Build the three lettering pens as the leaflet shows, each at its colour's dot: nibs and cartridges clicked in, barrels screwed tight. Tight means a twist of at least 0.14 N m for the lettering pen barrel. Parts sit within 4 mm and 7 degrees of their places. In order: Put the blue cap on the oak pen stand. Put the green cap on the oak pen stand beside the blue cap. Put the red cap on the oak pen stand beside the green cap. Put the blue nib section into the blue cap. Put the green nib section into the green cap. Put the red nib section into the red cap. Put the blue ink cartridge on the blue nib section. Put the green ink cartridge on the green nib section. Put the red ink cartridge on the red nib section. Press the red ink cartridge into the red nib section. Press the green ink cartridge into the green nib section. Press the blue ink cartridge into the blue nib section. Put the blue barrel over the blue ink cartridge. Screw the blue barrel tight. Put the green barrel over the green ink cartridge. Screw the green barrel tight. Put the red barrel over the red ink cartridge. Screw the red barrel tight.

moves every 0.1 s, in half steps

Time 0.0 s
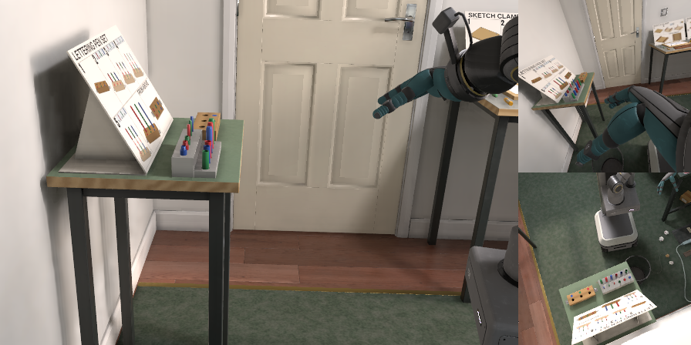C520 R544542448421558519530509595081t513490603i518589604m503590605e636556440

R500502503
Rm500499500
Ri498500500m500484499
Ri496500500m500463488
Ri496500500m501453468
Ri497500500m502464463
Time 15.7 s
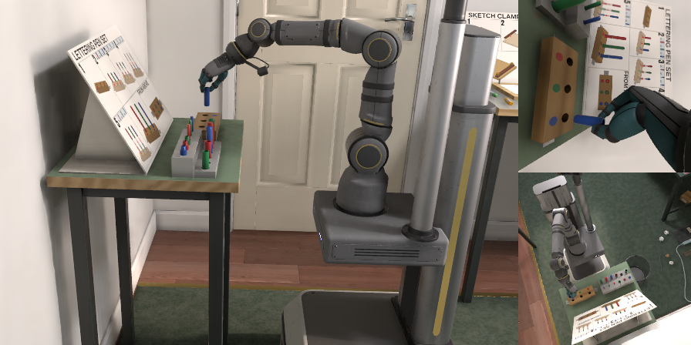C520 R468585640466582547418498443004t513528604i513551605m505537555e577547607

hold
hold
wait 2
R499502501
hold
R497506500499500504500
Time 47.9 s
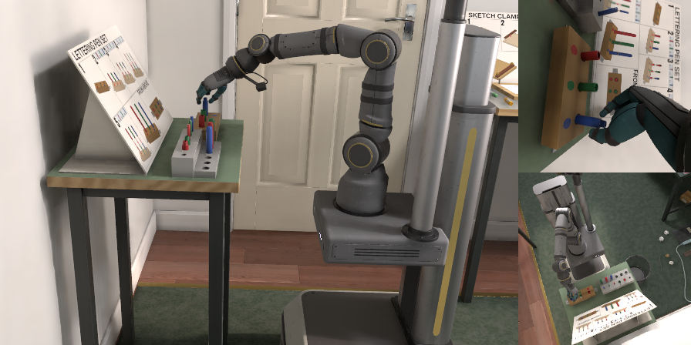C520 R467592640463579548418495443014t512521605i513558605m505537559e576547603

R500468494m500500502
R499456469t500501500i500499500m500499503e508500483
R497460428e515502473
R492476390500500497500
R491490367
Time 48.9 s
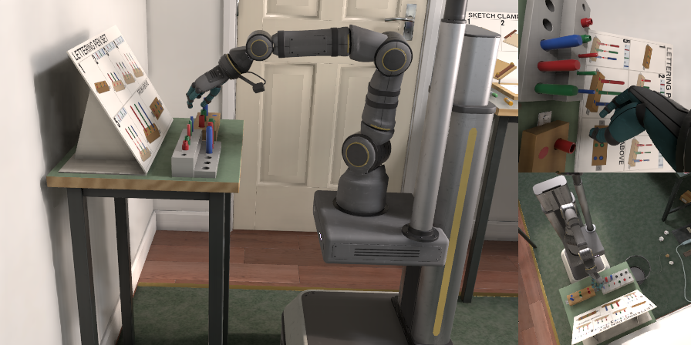C520 R464584598464580548417497444013t513522605i513557605m505536562e580548594

R491504359
R491506359
R491510359499500499500e460502490
R491516373e463506478
R493528400e474510464
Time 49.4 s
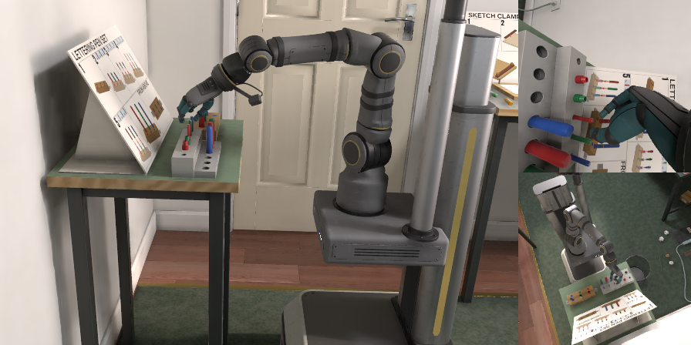C520 R463585570466580549417498444013t513522605i513557605m505536562e574549590

R495532432
R498526465
hold
R500506497
hold
hold
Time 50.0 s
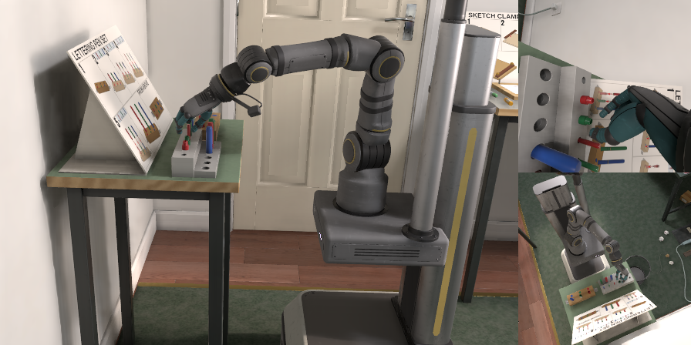C520 R462589563466581548417498444013t513522605i513557605m505536562e572550585

R500516500499498499500
R500528500
R500536500
R500534503t500503500i500498500
R500524503t500506500i500496500
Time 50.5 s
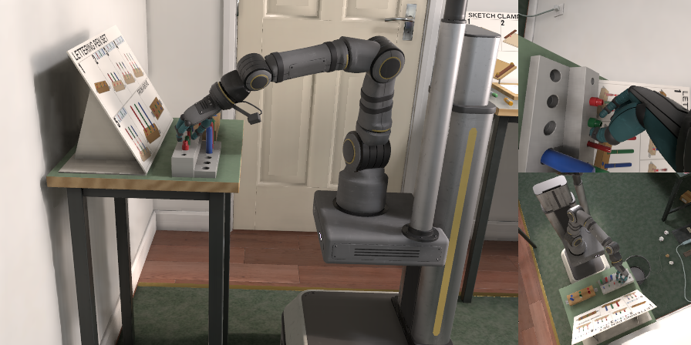C520 R463594563466581548418498443011t513523605i513556605m505536562e572550585

R500516503i500496500
Rt500505500i500495500
Rt500505500i500495500
Rt500501500i500495500
Rt500503499i500498499
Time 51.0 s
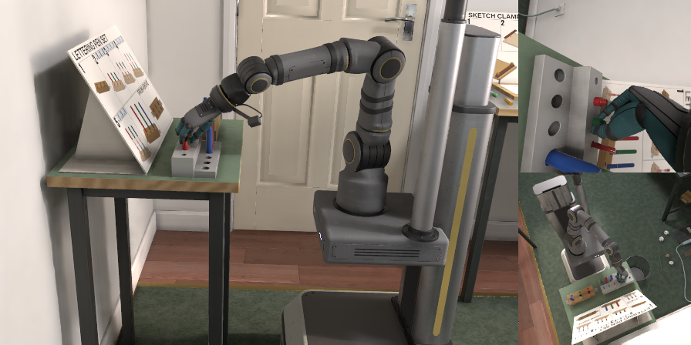C520 R463595563466581547418498443004t512527605i513551606m505537562e572550585

Rt501508498i501494498m500500498
Rt501509497m500500497
Rt501509497i501494498
Rm500500497
Ri501493498
Rm500500497
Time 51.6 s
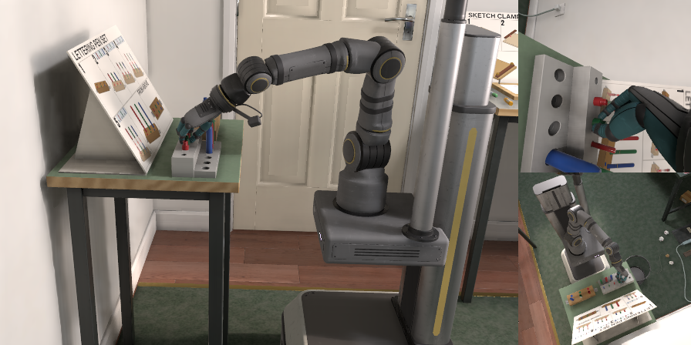C520 R463595563466581548418498443002t513529604i513551605m505537558e572550585

Rt500504499i500497499m500500499
Rt500500501i500500499m500500501
Rt500499500i500501500
Rt500499500i500502500
Rt500498499i500502500m500500501
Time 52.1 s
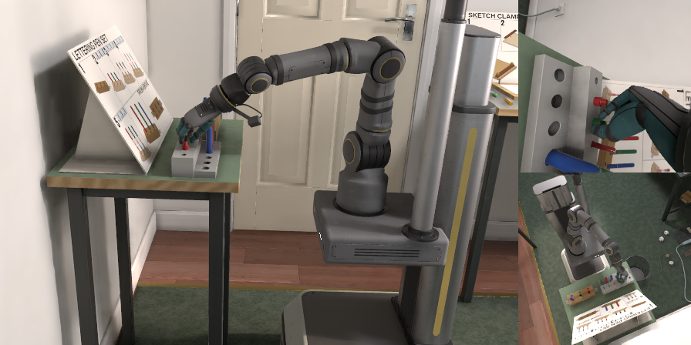C520 R463595563466581548418498443005t512527605i513553605m506537559e572550585

Rt500497499i500503500
Rt501496499i500503500
Rm500500501
Rt500498500m500500502
Ri500501500
Rm500500502
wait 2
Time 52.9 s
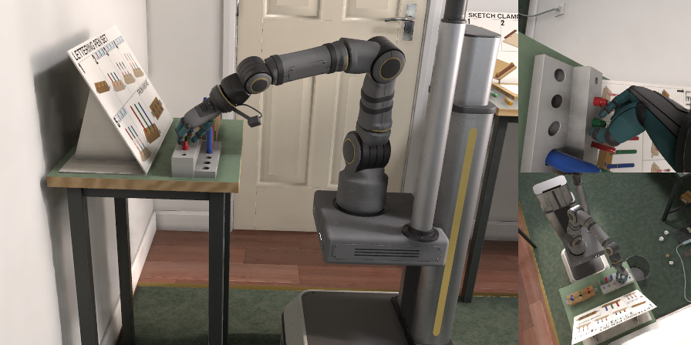C520 R463595563466581547418498443011t513522604i513556605m506537562e572550585

R499504501
R497504503500502500500t500502500i500498500
Rt500504500i500496500
hold
Rt500503500i500496500
Rt500503500i500496500
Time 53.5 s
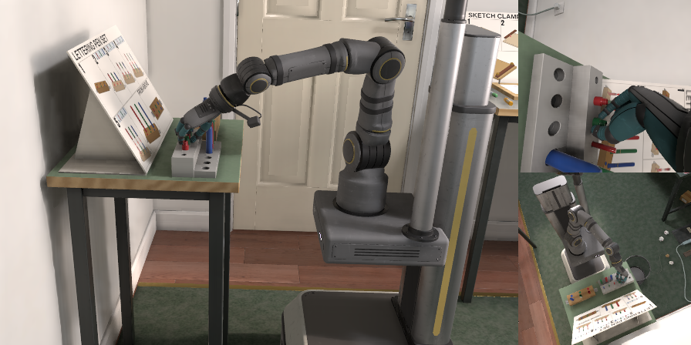C520 R462595564466581548417498444006t513526604i513552605m506537562e572550584

Ri500496500
Rt500499500i500499500
Rt500503499i500496499m500500499
Rm500500497
Rt501506499i501495499
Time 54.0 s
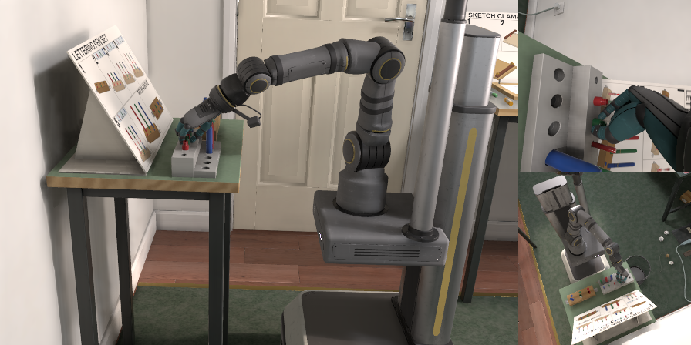C520 R462595563466581548417498444004t513527604i513550605m506537560e572550584

Rt500505499m500500497
Rm500500497
Rt500505499i501495498
Rm500500498
hold
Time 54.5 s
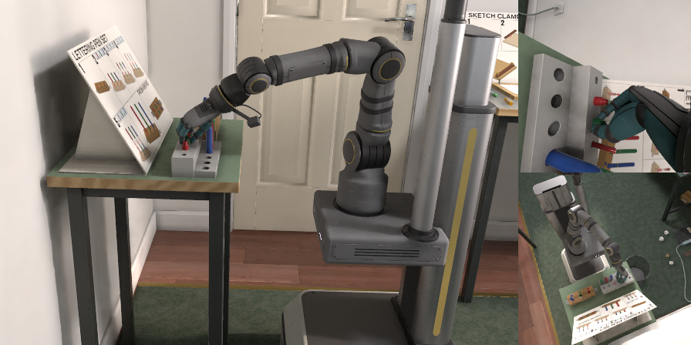C520 R462595563466581548417498444004t513527604i514550605m506537556e572550584

R499490501
R499470501t500506499m500500499
R499448501i500495499
R500436503t501506498
R500424508i501494498
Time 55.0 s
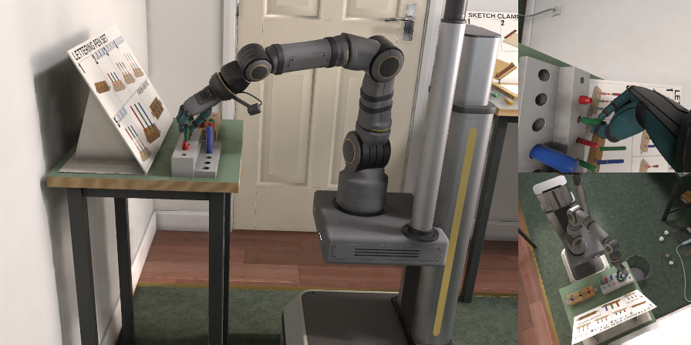C520 R462587563466581548417498444003t513528604i513551605m506537555e572550586

R500416520t501507498i501493498m500500499
R503418547i501492498
R505432582i501493498e510490542
R507456614499500499500e525494529
R508478634e534498510
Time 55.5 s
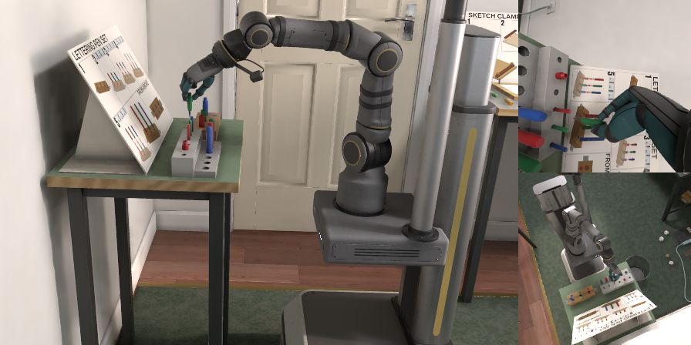C520 R463572577466581547417498444003t513528604i513550605m506537555e573548592

R509492641499500499500
R509498644
R509502644
R509504644499500499500
R509510641
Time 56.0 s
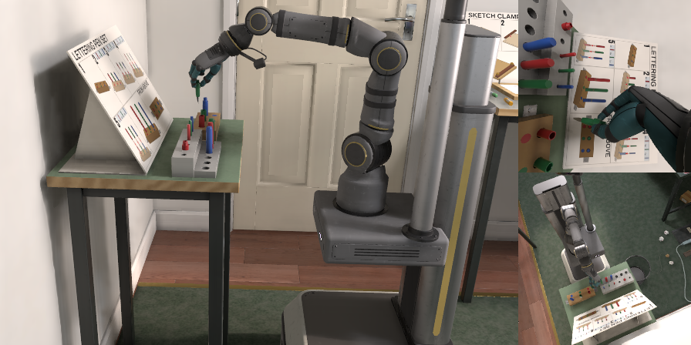C520 R465571606466582546418498443003t513528604i513550605m506537555e578548594

R509524638
R507540617
R505556585
R503552547
R502536521
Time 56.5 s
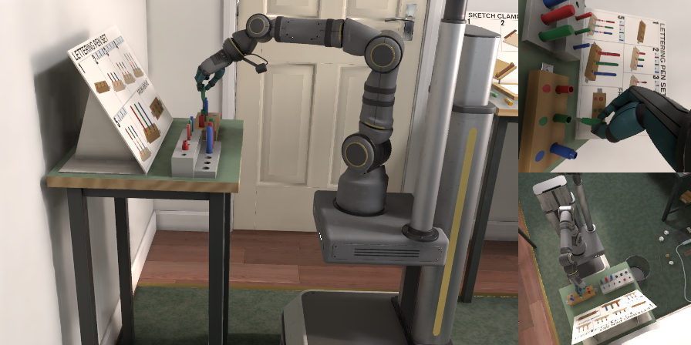C520 R467580625466582546418498443003t513528604i513550605m506537555e577547598

hold
hold
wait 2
R500506500503500503500
R500510500504500507500
R499514499506500508500
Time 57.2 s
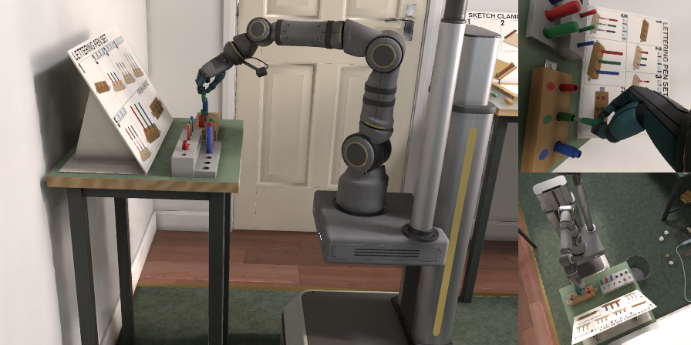C520 R467581626465581547418498443003t513528604i513550605m506537555e578548598

R499518499506500508500
R499530499
R500542500503500503500
R500550500
R500550500
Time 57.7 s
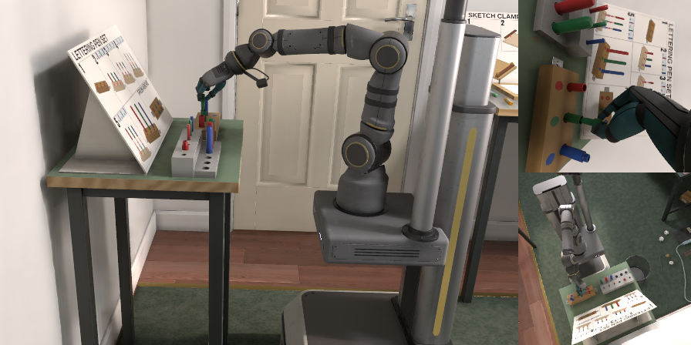C520 R467587626462578549418496443003t513528604i513550605m506537555e579548597

R500542500
R500530503
R500518503
hold
hold
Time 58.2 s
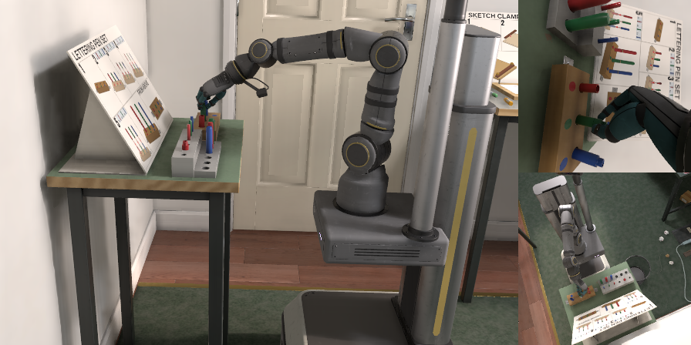C520 R467592626462578550418496443003t512528604i513550605m506537555e579548597

hold
R499504501t501505499i501495499
R499502501t500502500i500498500
Rt500499500i500501500
R499502501t500499500
Rt500498500i500502500
Rt501497500i500502500
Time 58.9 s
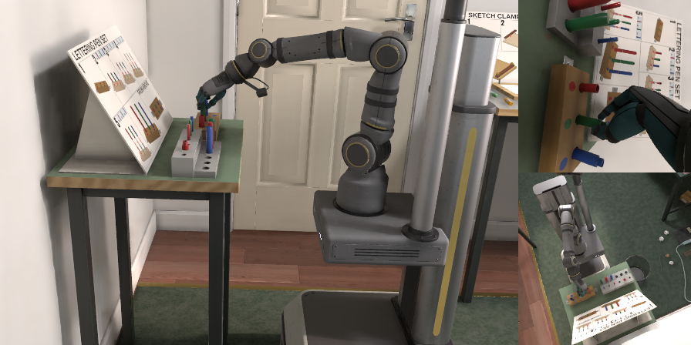C520 R467592626462578550418497443006t512526605i513551606m506537555e579548597

Rt501494500i500506500m500500501
Rt500496500m500500504
hold
Rt500499500m499500505
R499490499m499500504
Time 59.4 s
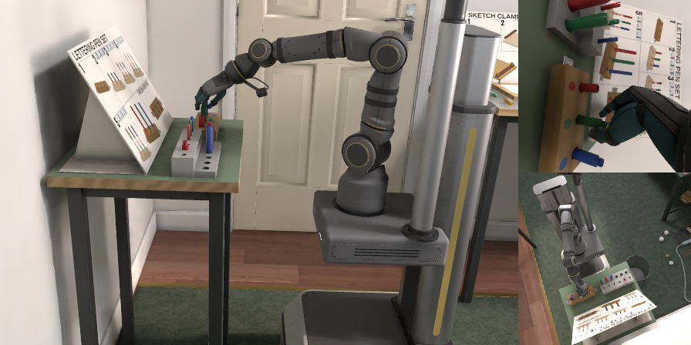C520 R467592626462578550418497443013t512521605i513557606m506537559e579548597

R500468497m500499503
R498452476t500501500i499499500m500500502e504502482
R494452439
R492466401
R491482376499500499500
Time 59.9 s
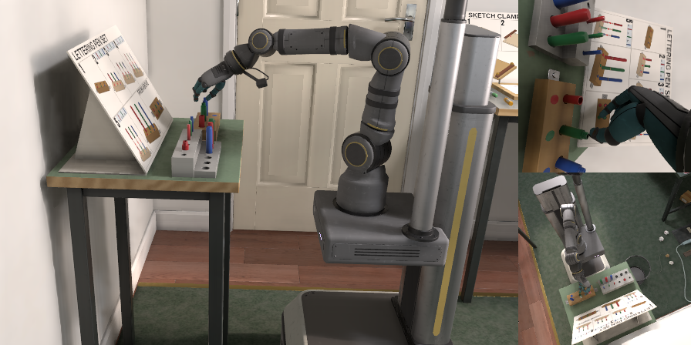C520 R466584618463578550418497443012t513522605i512557606m505536562e580548594

R491492367
R491500364497500497500
R491502364e491508466
R491504364e485508464
R490504366499500499500e479510461
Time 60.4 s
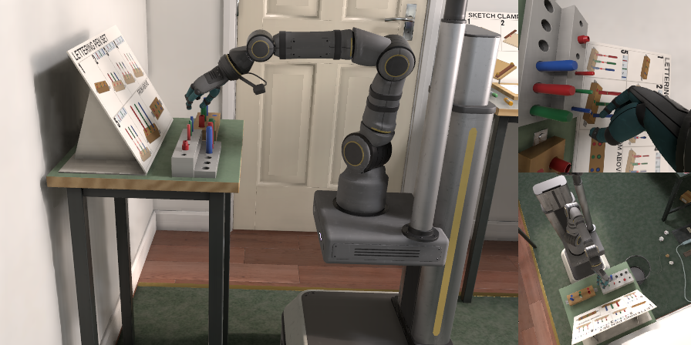C520 R465583590464579549418497444012t513522605i512557606m505537562e580550587

R491504364e475512460
R490506366499500499500e472516454
R491512367497500497500e470522447
R491526384
R494540411
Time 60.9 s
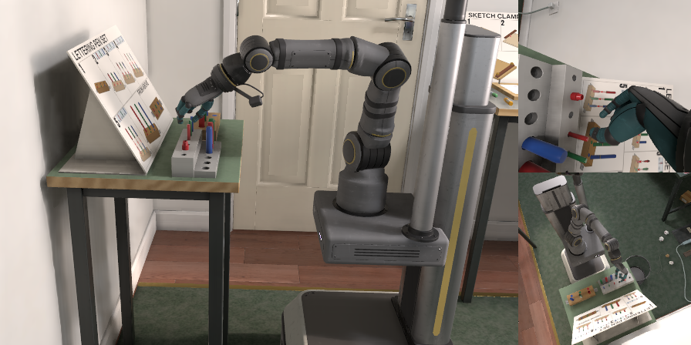C520 R463584562465580549417498444012t513522605i512557606m505537562e574554577

R496542446499498499500
R498528473
hold
hold
hold
hold
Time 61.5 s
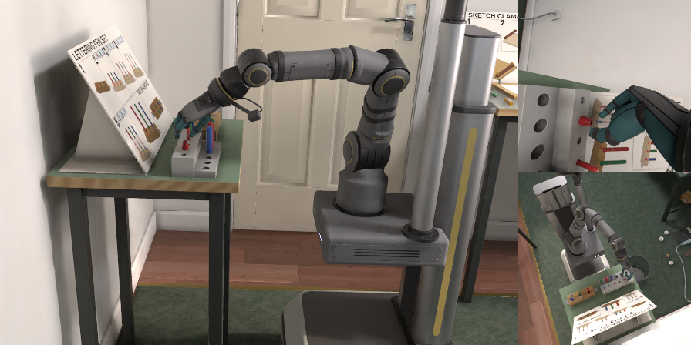C520 R462589555465581548417498444012t513522605i512557606m505537562e573556573

hold
hold
R499500504
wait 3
R500516503
R499530504
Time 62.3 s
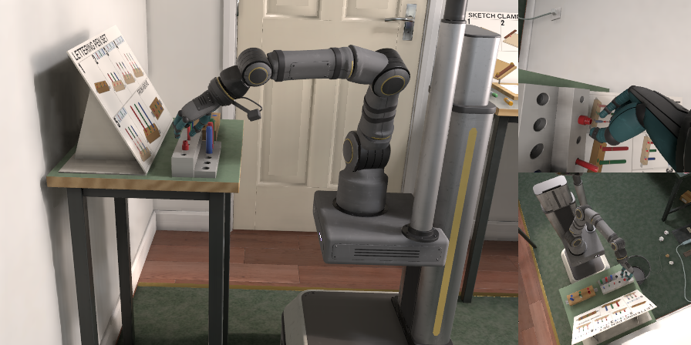C520 R462589555465581548417498444012t513522605i512557606m505537562e573556573

R499538504501500501500
R500536503t500503500i500495500
R499526501t500505500i501493500
R499516501t500505500i501493500
R499508501t500505500i501493500
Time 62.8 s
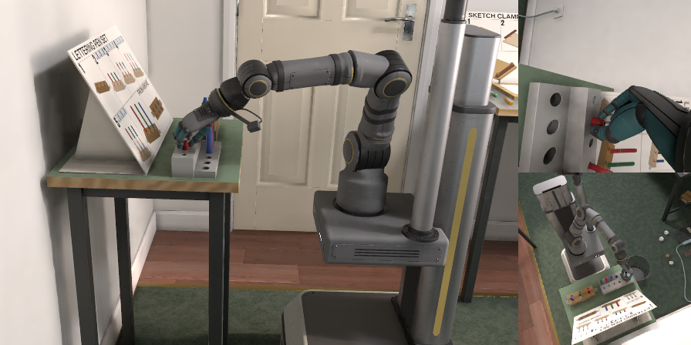C520 R462595555465580549417498444006t513526605i513551606m505537562e574556572

Rt500501499i500496499
Rt501505499i501494498m500500499
Rt501507498i501492497m500500497
hold
Rt501508498m500500497
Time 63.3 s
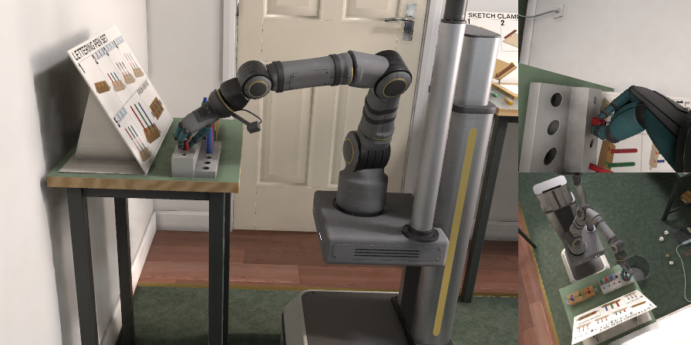C520 R462595555465580549417498444004t512527604i513550606m505537560e574556572

Ri501492498m500500497
hold
hold
Rt501507498m500500497
R499492501
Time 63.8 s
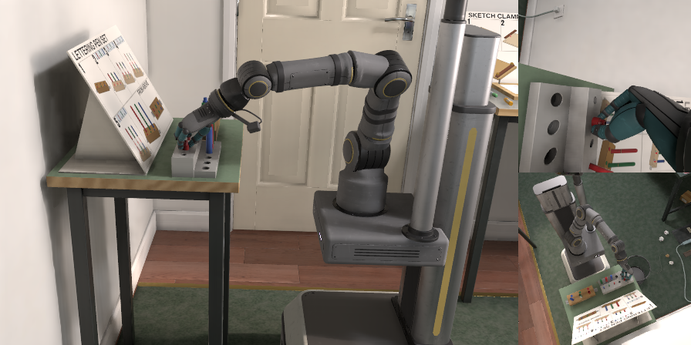C520 R462595555465580549417498444004t512527604i513550606m505537557e574556572

R499472501
R499452501
R500438503
R499432507
R500424514
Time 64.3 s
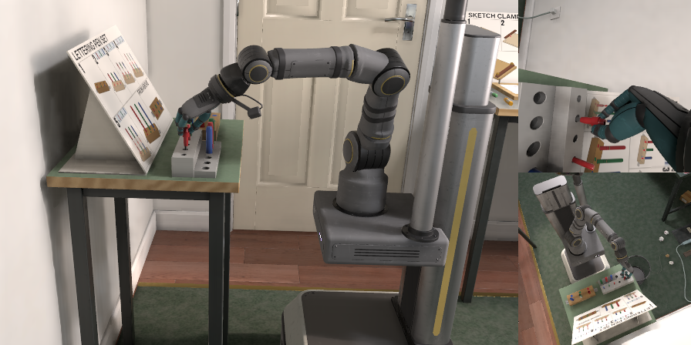C520 R462586555465580549418498443003t513527604i513549606m505537555e573555573

R501426537
R505436571499500499500
R507454603
R507476623497500497500
R509492630
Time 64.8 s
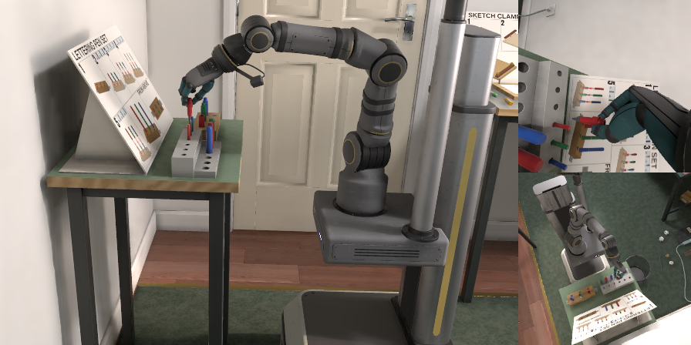C520 R463573570465581548418498443003t513527604i513549606m505537555e574551584

R509502633497500497500e522488540
R509504633e520492528
R509504633497502497500e515494522
R509510633e509494522
R510520628e505496521
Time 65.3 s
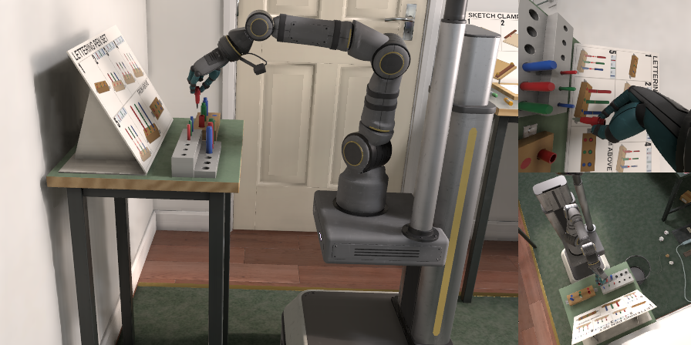C520 R465573597466582546418498443003t513527604i513549606m505537555e578549591

R508532610499500499500e503496517
R508546579
R504544548
R502532521
hold
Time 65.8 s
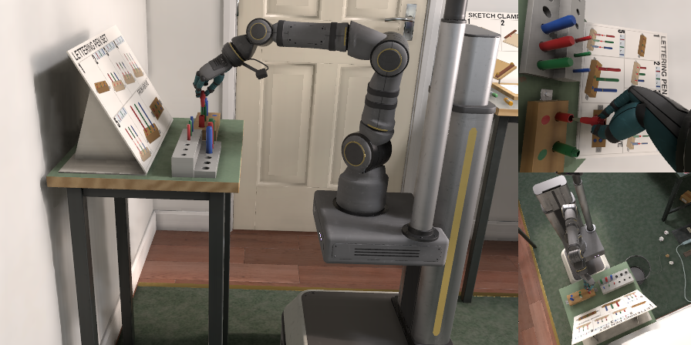C520 R467580612467583545418498443003t513527604i513549606m505537555e579548593

hold
hold
hold
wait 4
R497506500499500504500
R496510502497500509500
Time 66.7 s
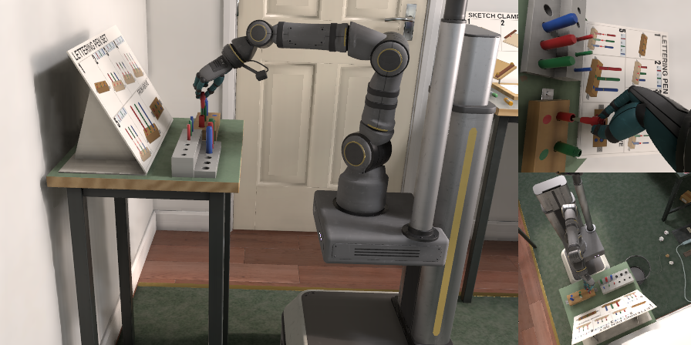C520 R467581612466582545418497444003t513527604i513549606m505537555e579548593

R494512503
R496516502497500506500
R497530503
R499544501
R499552501
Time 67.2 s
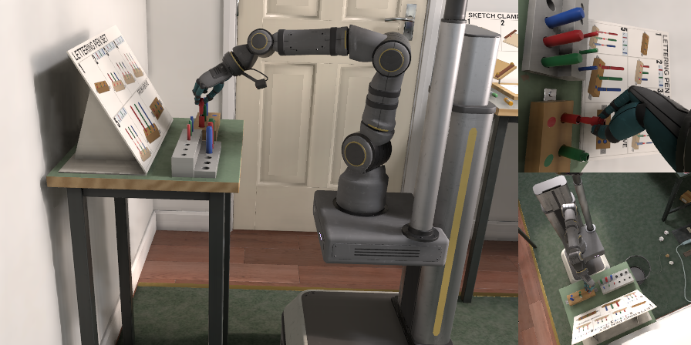C520 R466586613463582544418494444003t513527604i513549606m505537555e580548593

R500550500
R500540500
R500528500
R499518501
R499510501
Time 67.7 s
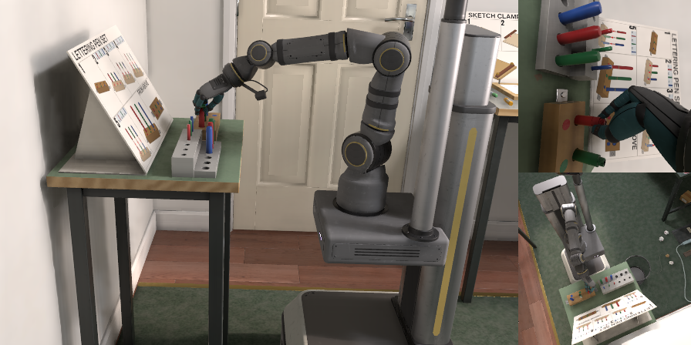C520 R466592612463582544418493444003t512527604i513549606m505537555e580548594

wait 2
R499504501t502505499i501494498
R499502501t501502500i501498500
Rt500499500i500501500
Rt500499500i500501500
Rt500498500i499502500
Rt500498500i499502500
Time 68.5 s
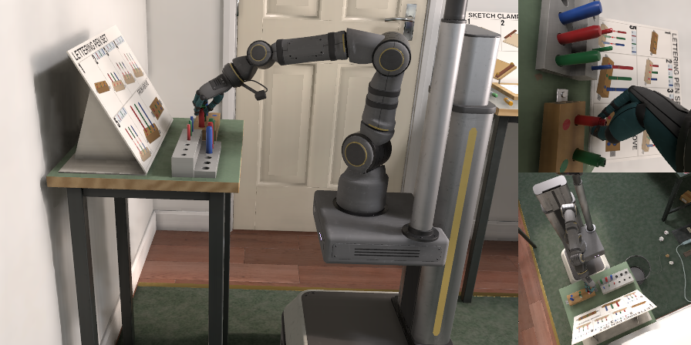C520 R466592613463582544418494444006t512525605i513551606m505537555e580548594

Rt500494500i499507500m500500501
Rt501495500i500507499m500500504
Rt501497500i500505499
Rt501500500m500500503
Rm500501503
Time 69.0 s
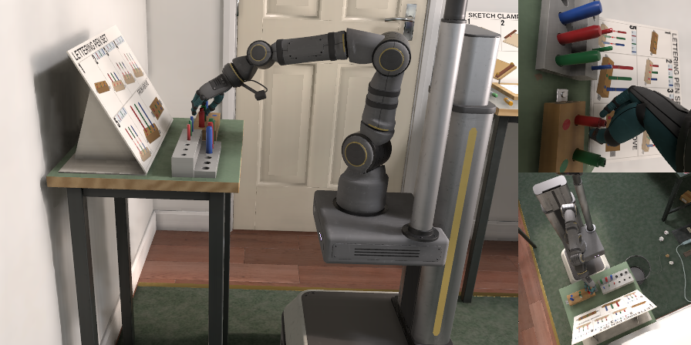C520 R466592613463582544418494444014t512521605i513558605m505537559e580548594

R500488500m500500502
R499466499m500500502
R497450486494502497500t500505500i500495500m500499502
R494452466486502492500t500505499i500496499
R490464446476504485500t500502500i500498500
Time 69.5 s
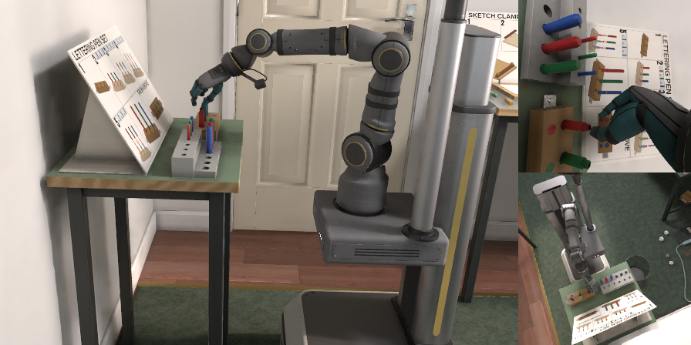C520 R466584609466584541417493444008t513525604i513554605m505536562e580548593

R487478432467506480500t500501500i500498500
R484490427464506477500t501504499i501495499m500500499
R484498430460506476500t500501500i500499500m500500501
R486506437466506478500t500504499i500496499m500500499
R489512445474504484500t500499501i500501501m500500501
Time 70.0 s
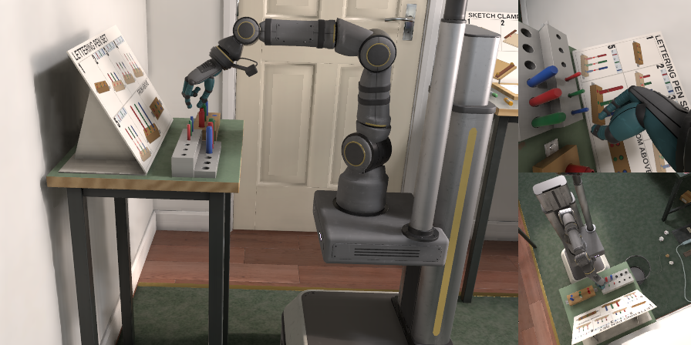C520 R463583594482596519414494450004t513527604i513551605m505536561e572547599

R492514459484502490500t500502500i500498500m500501500
R495510476t500498501i500502501m500500501
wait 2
Rt500499500
hold
R499506501
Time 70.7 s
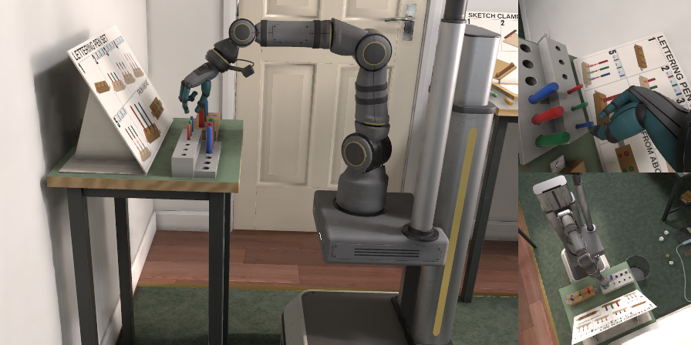C520 R463584590484598515413494451006t513526605i513553606m505536562e569547601

R499518501
R499530501501502501500
R499536501
R499534501t500503500i500496500
R499526501t500506500i500494500
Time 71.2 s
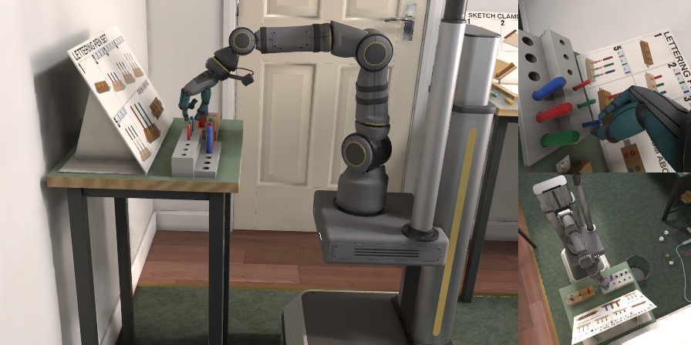C520 R462589590484597516413493451004t513527605i513551606m505536562e570547601

R499518501i501493500
Rt500505500i501493500
hold
Rt500504499i500494498m500500499
Rt501506498i501493497m500500498
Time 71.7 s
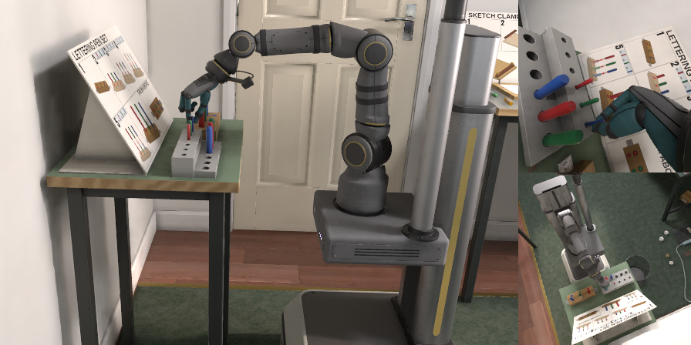C520 R462590590484597516413493451000t513530605i513546606m506536562e570547601

Ri501494497m500500497
Ri501495498m500500497
Rm500500497
hold
hold
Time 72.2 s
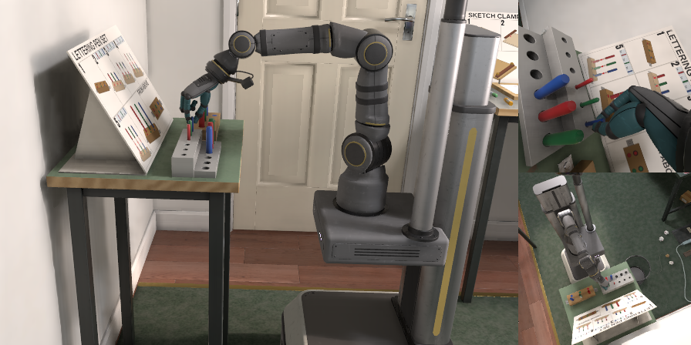C520 R462591590484597516413493451000t513531605i514547606m506536558e570547601

R499482501m500500498
R500460503
R500436511
R502428524
R503434558
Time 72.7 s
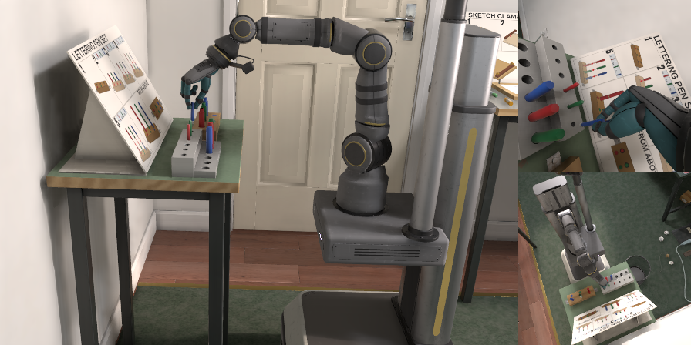C520 R463580592484597516413493451000t513531605i514547606m506536556e569547601

R507448592
R509470619
R510486628499498499500
R509498633
R509502633
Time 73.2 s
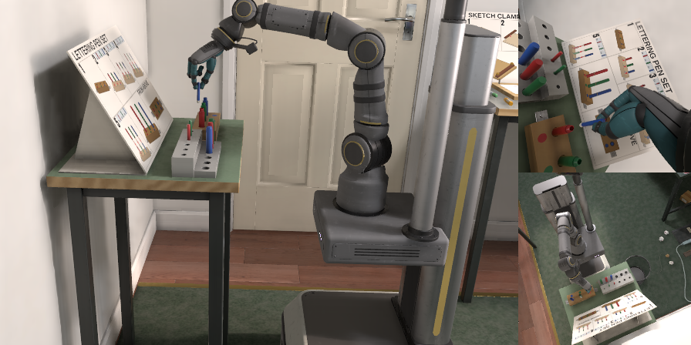C520 R464575616484598515413493451000t513531605i514547606m506536556e568547605

R509504636
R509506630
R508512610
R506516583
R503514549
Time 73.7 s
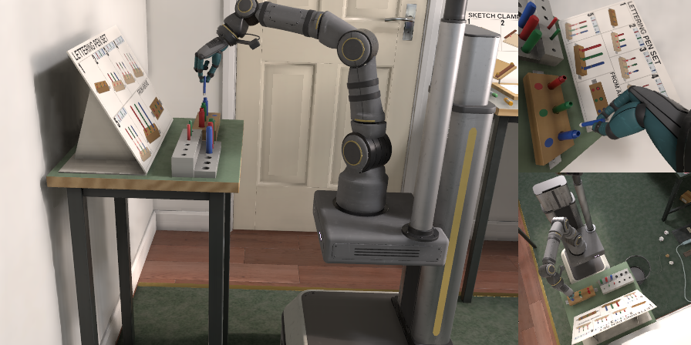C520 R466576639484598515413493451000t513531605i514547606m506536556e563548613

hold
R500504508
hold
hold
hold
R499508499503500497500
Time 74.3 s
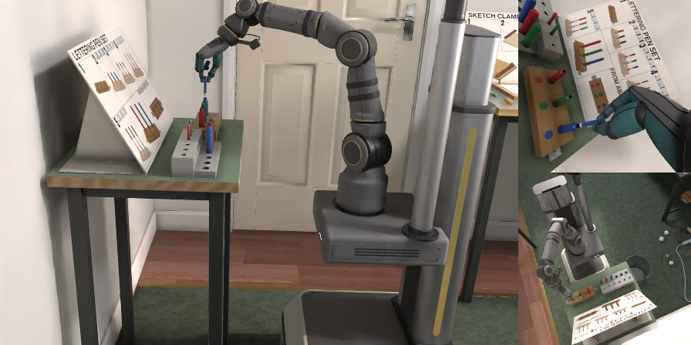C520 R466576641484598515413493451000t513531605i514547606m506536556e563549614

R499512499503500494500
R497514500
R499514501
R499514501
R500514500
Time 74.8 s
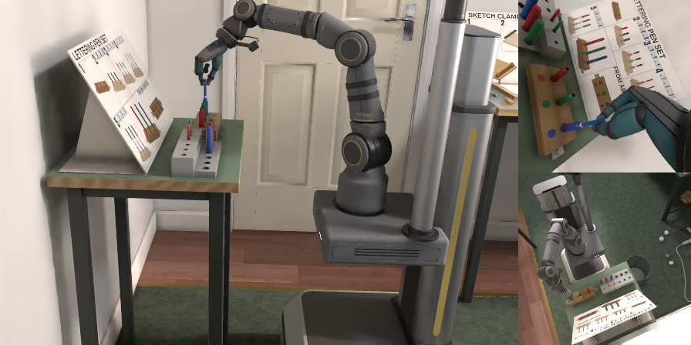C520 R466579641487598516413496451000t513531605i514547606m506536556e562549614

hold
R500508500
hold
hold
R499504501t500503499i500497499
